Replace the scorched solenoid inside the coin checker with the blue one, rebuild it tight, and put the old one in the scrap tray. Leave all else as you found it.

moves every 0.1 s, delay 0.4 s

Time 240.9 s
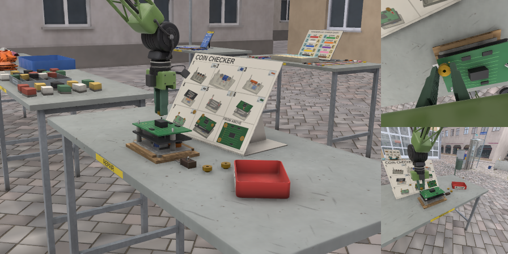C513 R477576596500600500552500414025e408442536

hold
R500502500500517500500
R500502500500534500500
R500502500500541500500
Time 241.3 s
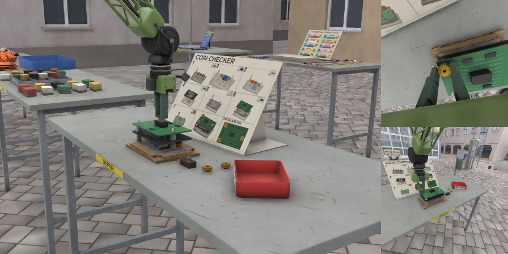C513 R477578596500600500552500414025e409443536

R500502500500541500500
R500502500500542500500
R500502499500542500500
R500502499500542500500
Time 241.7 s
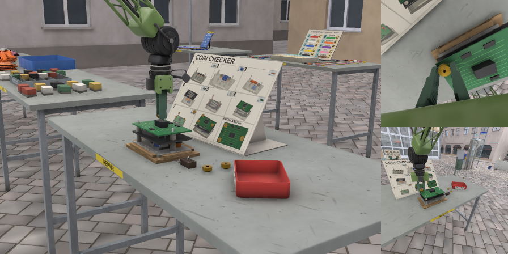C513 R477578596500600500516500401025e409443536

R500502499500542500500
R500502500500542500500
R500502500500542500500
R500502500500542500500
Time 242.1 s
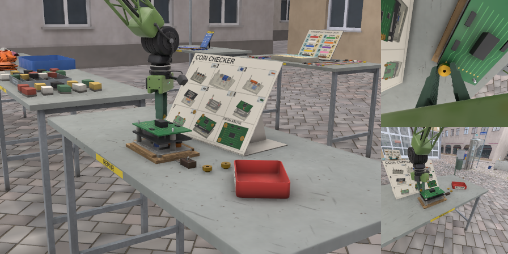C513 R477578596500600500456500410025e409443536

R500501499500542500500
R500501499500542500500
R500501499500542500500
R500501500500542500500
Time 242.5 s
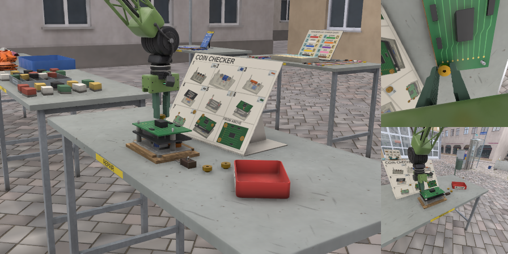C513 R477578596500600500413500451025e409443537

R500501500500542500500
R500501500500541500500
R500501499500541500500
R500501499500542500500
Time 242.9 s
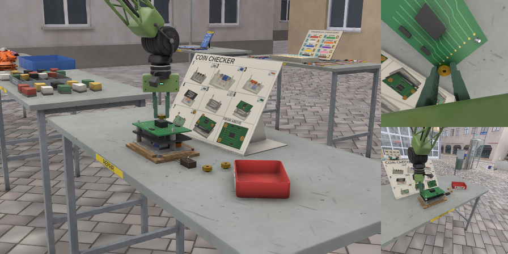C513 R477578596500600500401500510025e409443537

R499501500500542500500
R499501500500541500500
R499501500500541500500
R499501500500541500500
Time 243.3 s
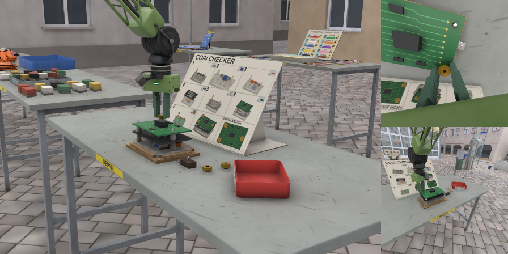C513 R478578596500600500424500565025e409443537

R499501500500542500500
R499501500500542500500
R499501500500541500500
R499501500500541500500
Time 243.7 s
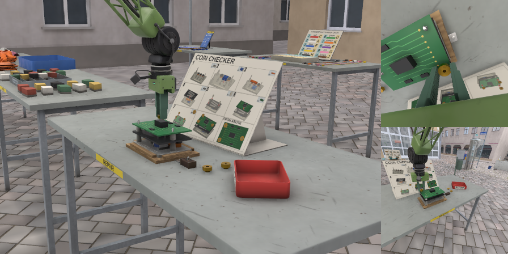C513 R478578596500600500475500597025e409443537

R499501500500542500500
R499501500500542500500
R499501500500541500500
R499501500500541500500
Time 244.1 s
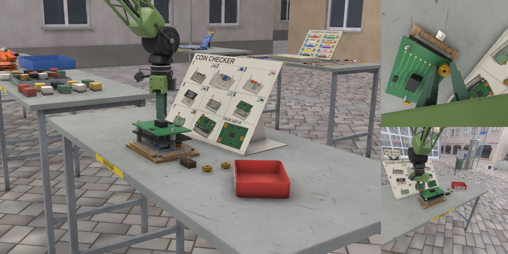C513 R478578596500600500535500594025e409443537

R499501500500541500500
R499501500500541500500
R499501500500542500500
R500501500500542500500
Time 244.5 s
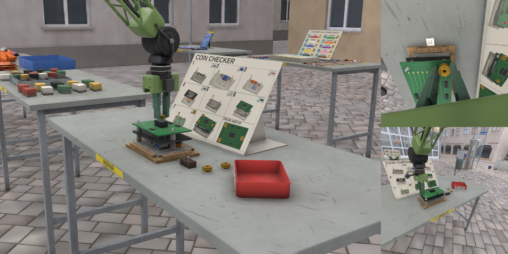C513 R477578596500600500582500557025e409443536

R500501500500541500500
R500501501500541500500
R500501501500541500500
R500501501500539500500
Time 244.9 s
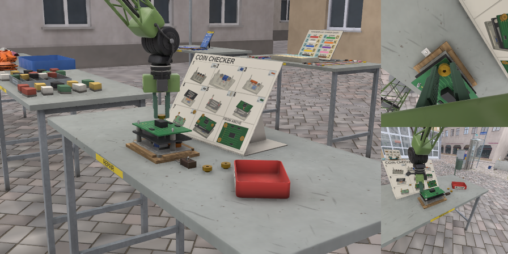C513 R477578596500600500600500500025e409443536

R500501500500525500500
hold
hold
hold
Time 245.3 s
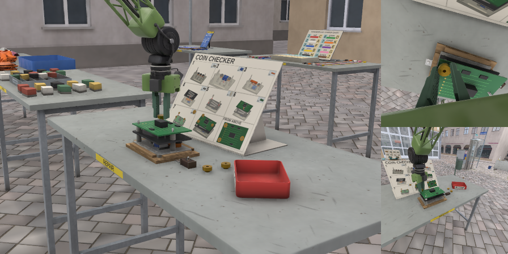C513 R477578596500600500583500444025e409443537

R500501500500483500510
R500501500500466500507
R500500500500459500500
R500500500500459500500
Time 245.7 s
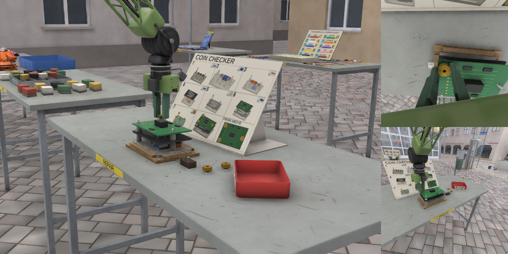C513 R477578596500600500578500437025e409443536

R500500500500459500500
R500500500500458500500
R500500500500458500500
R500500500500459500500
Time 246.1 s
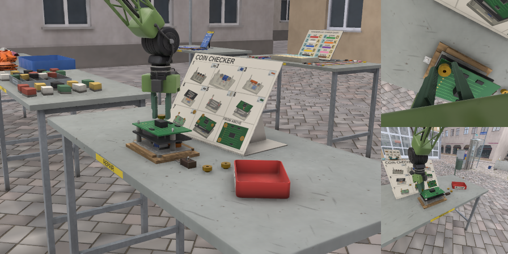C513 R477578596500600500599500486032e409443537

R500500500500459500500
R500500500500459500500
R500500500500459500500
R500500500500459500500
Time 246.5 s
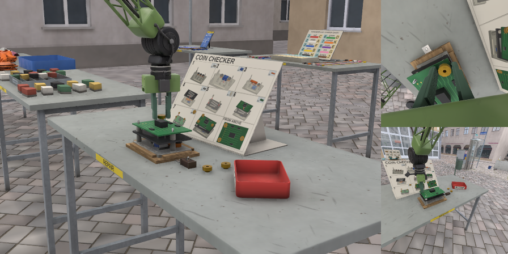C513 R477578596500600500589500546032e409443537

R500499500500459500500
R500500500500459500500
R500500500500459500500
R500500500500459500500
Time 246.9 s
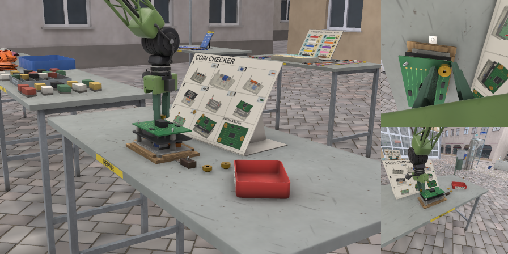C513 R477578596500600500547500588032e409443537

R500500500500459500500
R500500500500458500500
R500500500500458500500
R500500500500459500500
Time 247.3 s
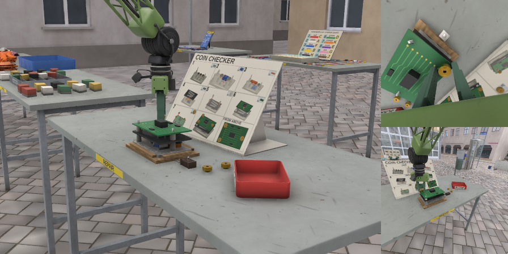C513 R477578596500600500488500599032e409443536

R500500500500459500500
R500500500500459500500
R500500500500459500500
R500500500500459500500
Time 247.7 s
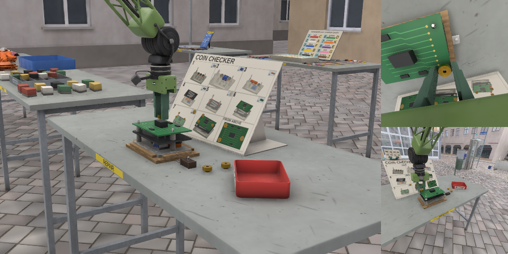C513 R477578596500600500433500574032e409443536

R500500500500459500500
R500500500500459500500
R500500500500459500500
R500500500500459500500
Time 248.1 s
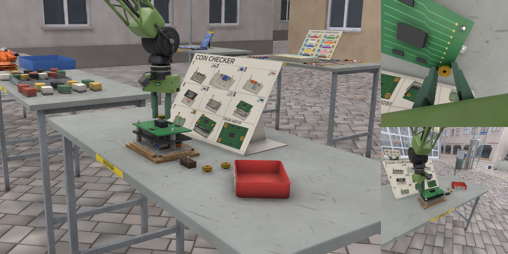C513 R477578596500600500403500523032e409443536

R500500500500459500500
R500500500500458500500
R500500500500458500500
R500500500500459500500
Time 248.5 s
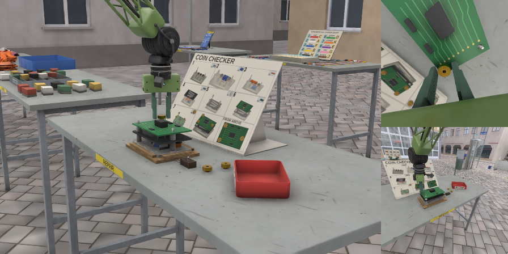C513 R477578596500600500407500464032e409443536

R500500500500459500500
R500500500500459500500
R500500500500459500500
R500500500500459500500
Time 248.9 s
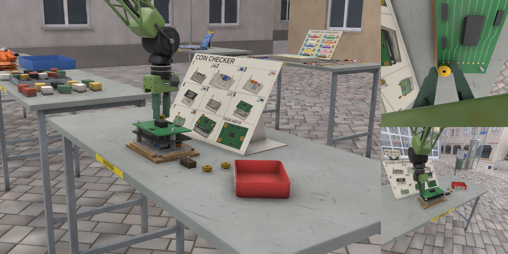C513 R477578596500600500445500417032e409443537

R500500500500459500500
R500500500501459500500
R500500500501461500500
R500499500500475500500
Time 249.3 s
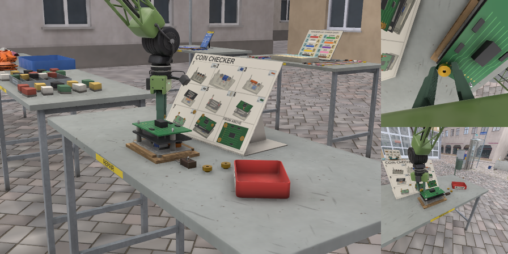C513 R477578596500600500502500400032e409443537

hold
hold
hold
R500500500500517500481
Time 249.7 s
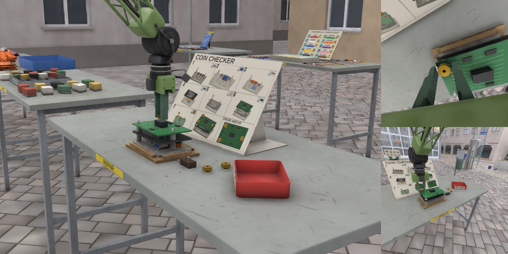C513 R477578596500600500551500414032e409443536

R500500500500534500500
R500500500500541500500
R500500500500541500500
R500500500500541500500
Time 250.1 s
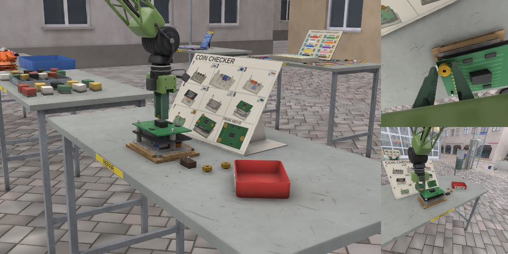C513 R477578596500600500544500410031e409443537

R500500500500542500500
R500500500500542500500
R500500500500541500500
R500500500500541500500
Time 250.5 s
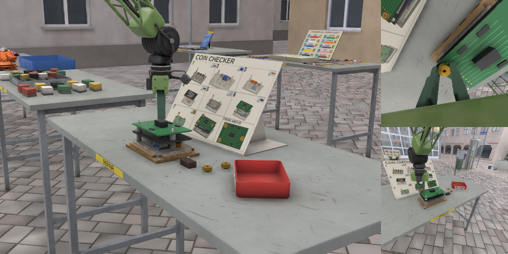C513 R477578596500600500485500401024e409443536

R500500500500541500500
R500500500500541500500
R500500500500541500500
R500500500500542500500
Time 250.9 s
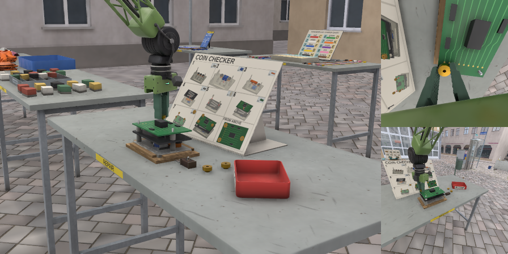C513 R477578596500600500431500428024e409443536

R500500500500542500500
R500500500500541500500
R500500500500541500500
R500500500500541500500
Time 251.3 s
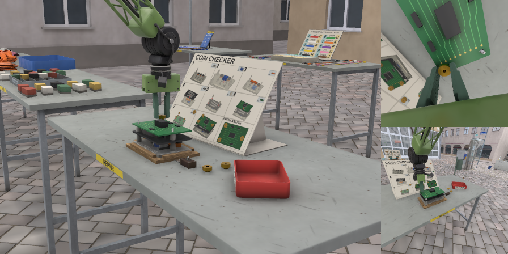C513 R477578596500600500402500480024e409443536

R499500500500541500500
R499500500500541500500
R500500500500541500500
R500500500500541500500
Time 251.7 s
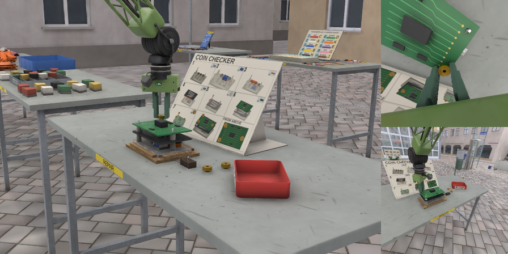C513 R478578596500600500408500539024e409443537

R500500500500542500500
R499500500500542500500
R499500500500541500500
R499500500500541501500
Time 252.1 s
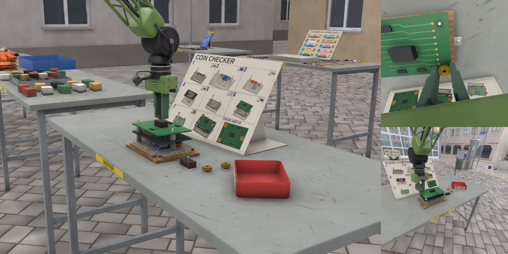C513 R477578596500600500447500585024e409443537

R500500500500541501500
R500500500500541500500
R500500500500541500500
R499500500500542500500
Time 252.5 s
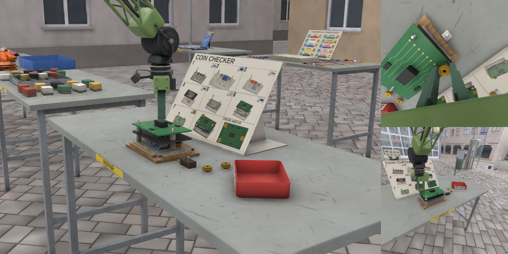C513 R477578596500600500505500600024e409443537

R499500500500542500500
R500500500500541500500
R500500500500541500500
R500500500500541500500
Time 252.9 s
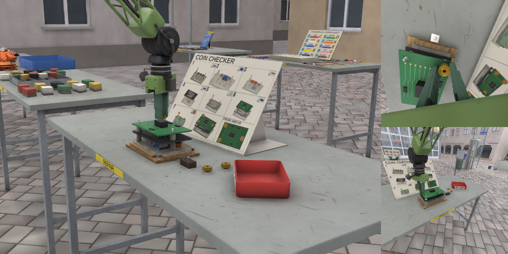C513 R477578596500600500561500579024e409443537

R500500500500541500500
R500500500500541500500
R500500500500541500500
R500500500500542500500
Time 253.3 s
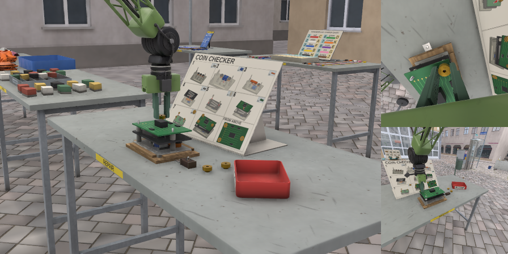C513 R477578596500600500595500530024e409443537

R500500500500542500500
R500500500500538500500
R500500500500524500500
R500500500500509500500
